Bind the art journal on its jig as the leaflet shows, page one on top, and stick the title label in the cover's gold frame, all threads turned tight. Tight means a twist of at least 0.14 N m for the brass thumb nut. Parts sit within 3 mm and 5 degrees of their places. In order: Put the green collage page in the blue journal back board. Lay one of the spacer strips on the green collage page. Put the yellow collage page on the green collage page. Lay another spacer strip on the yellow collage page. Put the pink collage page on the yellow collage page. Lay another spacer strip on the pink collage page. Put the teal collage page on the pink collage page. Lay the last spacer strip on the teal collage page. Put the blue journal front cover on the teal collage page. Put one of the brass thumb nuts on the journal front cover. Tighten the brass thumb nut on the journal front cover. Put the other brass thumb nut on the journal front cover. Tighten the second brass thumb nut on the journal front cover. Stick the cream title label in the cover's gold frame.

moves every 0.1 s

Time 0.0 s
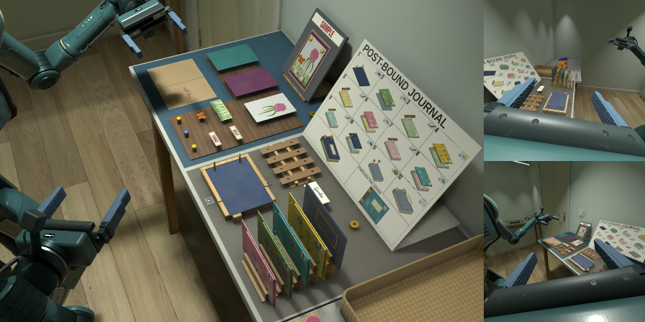C545 R444665395527507596594476475110e369706338 L454682527555508417417521448110e367719550

hold
B500499500
B501496502
B503492503
B505488505
B506484506
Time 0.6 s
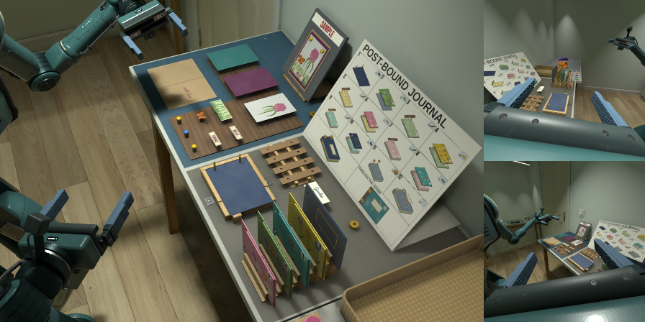C545 R446665393526507596594476476110e371706335 L455682525555507417418521447110e368720547

B507480508
B509477509
B510474511
B511472512
B512469513
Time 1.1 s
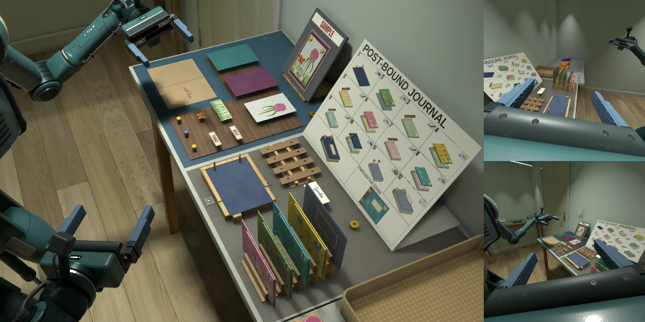C545 R454665386523507597595476479110e383706324 L459682518558507419420521444110e371720536

B513466514
B514464515
B514464515
B514463515
B515461516
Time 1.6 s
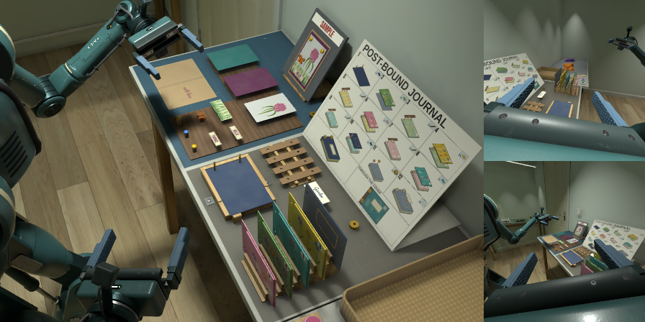C545 R470665374517507598596476485110e400706309 L467682506563507422423521440110e378720520

B515461516
B515461516
B514463515
B514463515
B514465515
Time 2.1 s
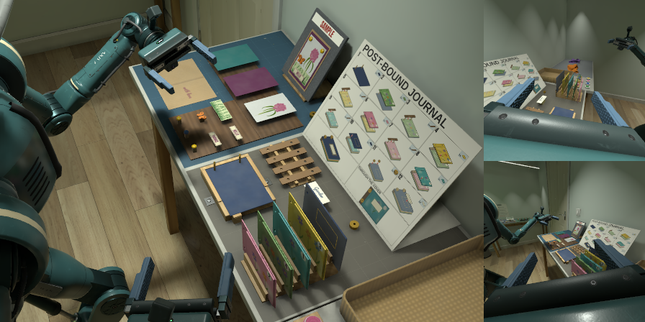C545 R486665362511507599597476491110e420706294 L475682494567508426427521435110e386720503

B513466514
B512468513
B511471512
B510473511
B509477509
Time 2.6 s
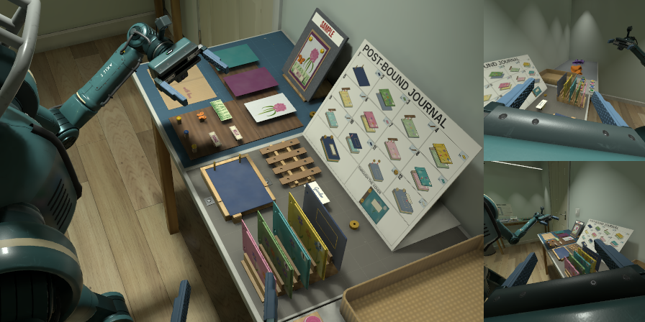C545 R500665354507507600597476495110e438706282 L483682485571508430430521432110e393720490

B507480508
B506484507
B505488505
B503492503
B501496502
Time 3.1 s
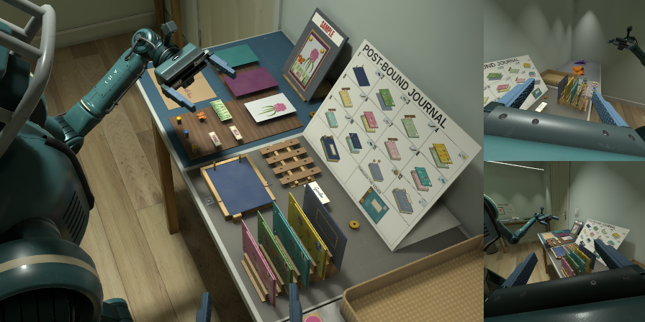C545 R506665350504507600597477497110e446706277 L487682481572508431431521430110e396720484

hold
hold
hold
hold
hold
R500504500e500504500 L500504500e500504500
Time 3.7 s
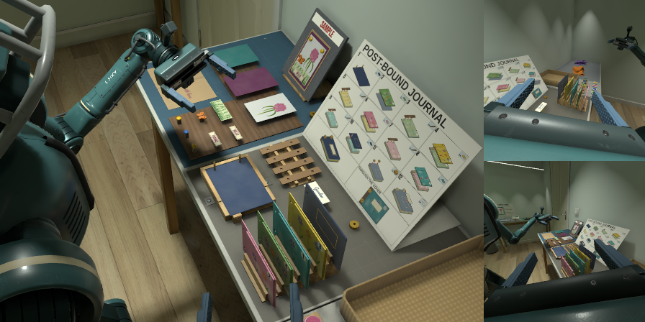C545 R506665350504507600597476498110e446706277 L486682481572507431431521430110e396719483

R500511500e500511500 L500511500e500511500
R500518500e500518500 L500518500e500518500
R500524500e499522501 L500524500e499522499
R500527500e497524502 L500527500e498523498
R500524500e499522501 L500524500e499522499
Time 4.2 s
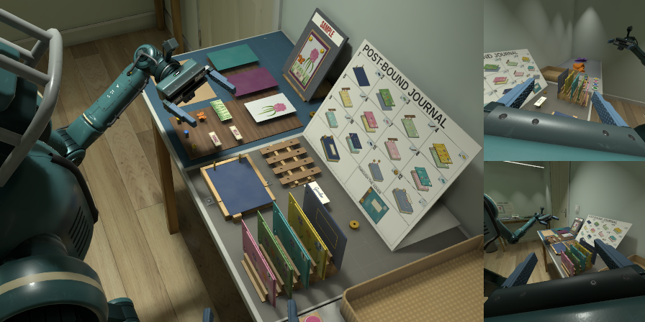C545 R506676350504507600597476498110e445716278 L486693481572507431431521430110e396729483

R500522500e500522500 L500522500e500522500
R500521500e501521499 L500520500e501521500
R500521500e500521500 L500521500e500521500
R500520500e500520500 L500520500e500520500
R500520500e501520500 L500520500e500520500
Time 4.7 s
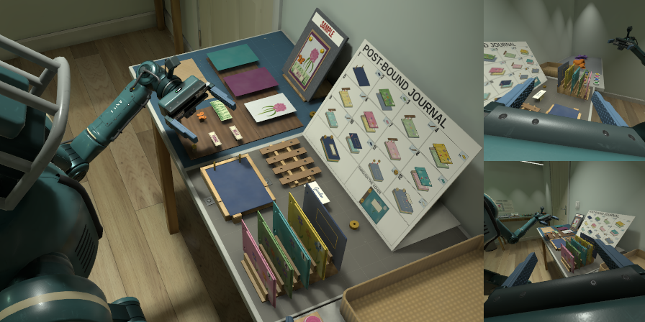C545 R506688350504507600597476498110e445727278 L486705481572507431431521430110e396740483

R500519500e501520500 L500520500e500520501
R500516500e503518498 L500516500e501519502
R500509500e504513498 L500509500e502514502
R500503500e502505499
L500500500
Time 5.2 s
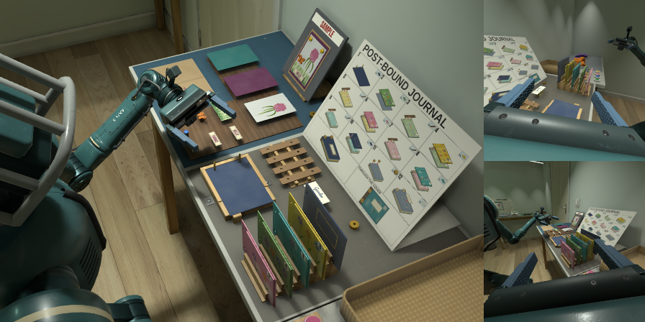C545 R506693350504507600597476498110e446735277 L486710481572507431431521430110e396748483

hold
hold
hold
R507495510500498502460 L489494496495504499460
R513490521501495504460 L478487492489508498460
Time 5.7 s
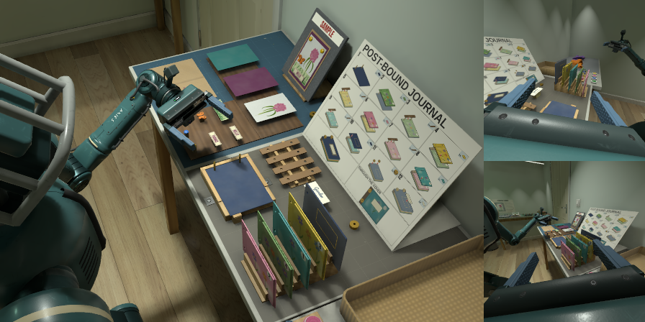C545 R508692353502507600598478500100e448733277 L483708480570503428429518432102e396748483

R517488533501492506460 L473484491486511497460
R519490542500489507460 L472482490485511497460
R519498545500489506460 L472480492485510496460
R518507544500490504460 L473478494484509496460
R525510539498493501460 L474477496483508496460
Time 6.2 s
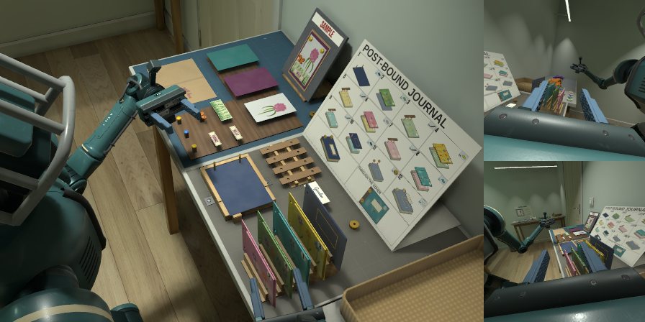C545 R518691375483507598598488518055e472720277 L469698475555477420419505442057e393751478

R536508534494498498460 L475476498483507496463
R542511528489501497467 L477476500482506497500
R541517523485502498500 L479476501482506499500
R527530516485498500500 L483476502481505500500
R509544509488492502500 L485477504481504501500
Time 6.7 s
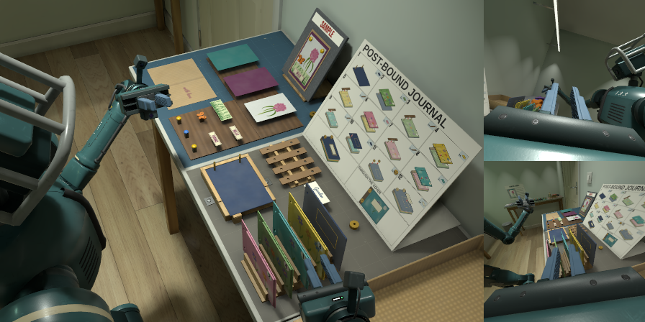C545 R535701387480528594597490524018e492715291 L458685476547450427413490451025e391755471

R494546504493489503500 L489479504481504502500
R486540501497488503500 L493479505481503503500e500506487
R487527500499491503500 L497481506482503505500e499505488
R491517500500494502500 L501484507482503507500
R495508500 L504486506483502508500
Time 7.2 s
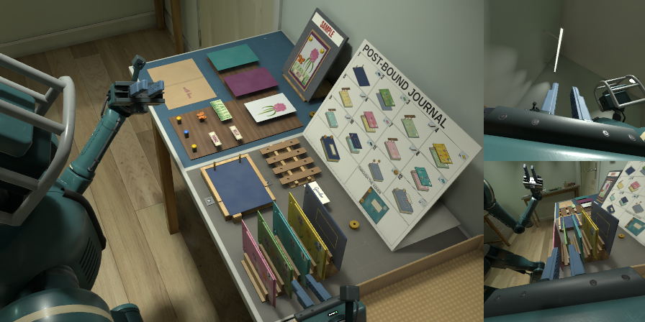C545 R530718387463531588592496540018e492721295 L455675479549432445413467464025e390757465

R498504499500499500500 L507488505484502508500
R500500499 L507491504487501507500
L506494504490501505500
hold
L501499501498500501500
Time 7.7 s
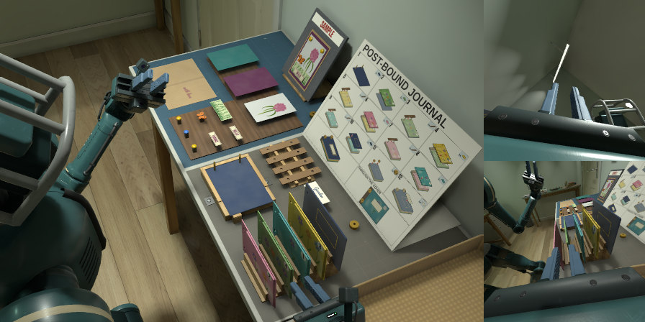C545 R530718387463531588592496540018e492721295 L458671480554428457416453473025e387758464

L500500500
hold
hold
R497505508498500499500
R494509516496500499500
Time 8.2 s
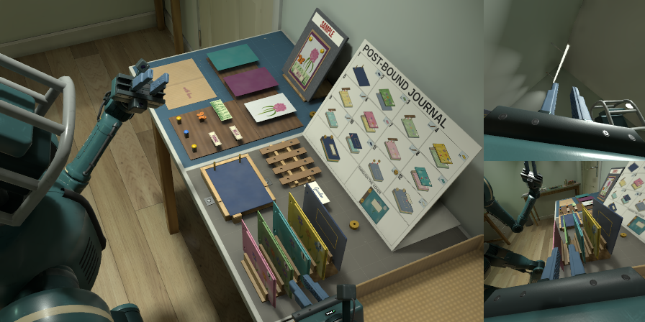C545 R529719389463533587592496540018e492721296 L458671480554428457416453473025e387758463

R493512522495500498500
R493513523495500497500
R492514523494500497500
R492514523494501498500
R492513522494501498500
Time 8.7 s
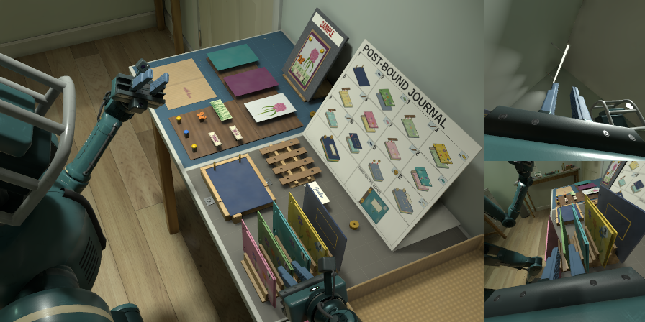C545 R525726402465543583592496540018e495723301 L458671480554428457416453473025e387758463

R493511520495500498500
R495509515496500498500
R497506510
hold
R499501501
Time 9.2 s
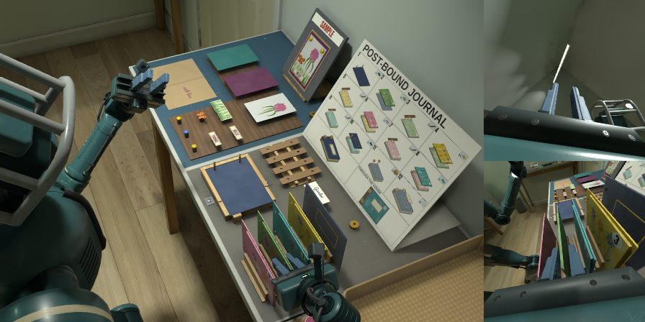C545 R523730408466548581592496540018e497724306 L458671480554428457416453473025e387758463

R500500500
hold
R500500500500500500482
hold
hold
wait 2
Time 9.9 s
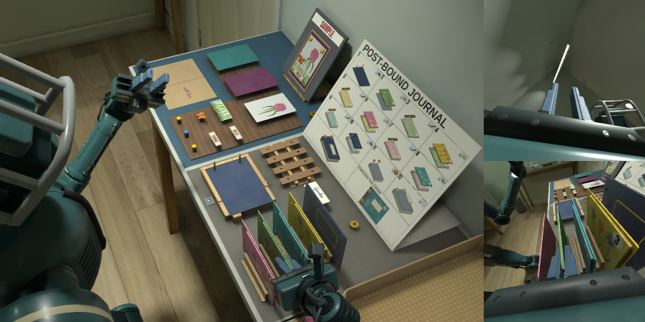C545 R523730408467548581592496540004e497724306 L458671480554428457416453473025e387758463

hold
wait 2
R500487500 L504498501497500503500
R499472502 L509497501493501505500
R496461509 L514497501489501508500
R494456516499500500500 L519497502485501511500
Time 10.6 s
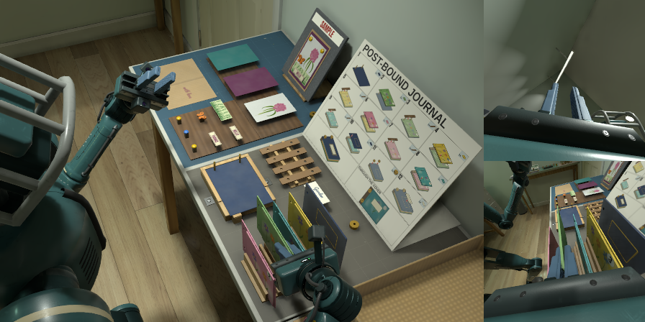C545 R522717410467548581592496540004e500720307 L463670481560428466421443480025e385757464

R492454522499500503500 L522499500484500512500
R493455525499502507500 L525502497485500513500
R499465527498504516500 L529506493485500514500
R504476527496505524500 L532510489486499514500
R507485525495506529500 L533514484488499514500
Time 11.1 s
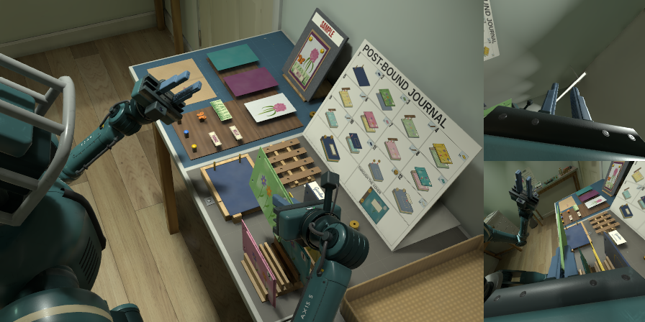C545 R521699424459542581591524534004e508712322 L478672477577438485437422499025e378753474

R508490522495507529500 L532518479490499514500
R509493522495507529500 L531522476493499515500
R510493522495507529500 L530525476496499515500
R511493522495507529500 L530527478498498517500
R511493521495507529500 L529526480499498519500
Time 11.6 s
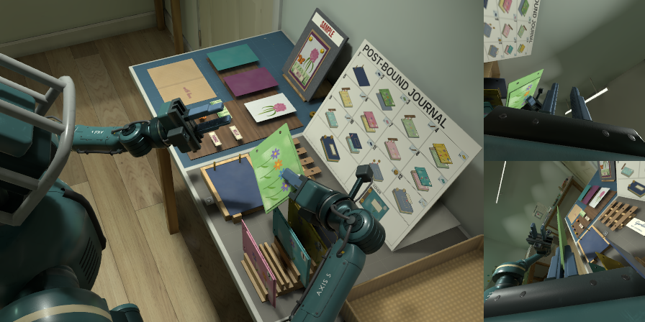C545 R525695435452526583571567520004e510711334 L493683466590457492457410507025e380733499

R510493521495507529500 L528521481501500520500
R510493522495507529500 L526516479503502520500
R511492523495507529500 L521510476504504518500
R511493522495507528500 L514504474504506516500
R511493520495506527500 L509500475504506513500
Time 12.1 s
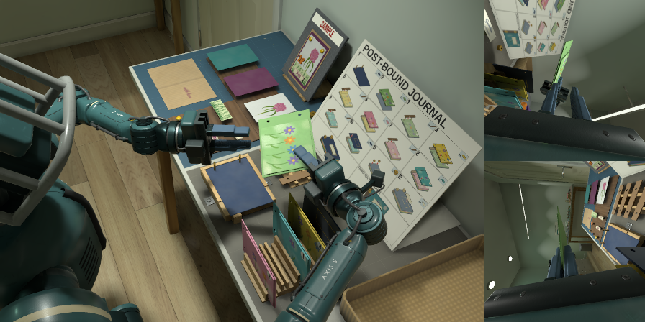C545 R531691447454506589523597505004e509711344 L506690453599491486492400503025e398716510

R510494518495505524500 L506498478504506510500
R507496514497504517500 L504498484503505506500
R504498508498503510500 L502499492501503503500
R502499503499501505500 L501500496500501502500
hold
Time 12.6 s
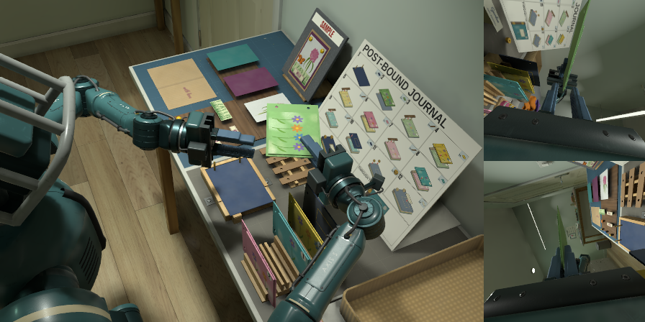C545 R534689453458500591500600500004e509710349 L507689447598500480500400500025e405710511

hold
R500500500
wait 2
L508499497
L516498494501499501500
L520498494
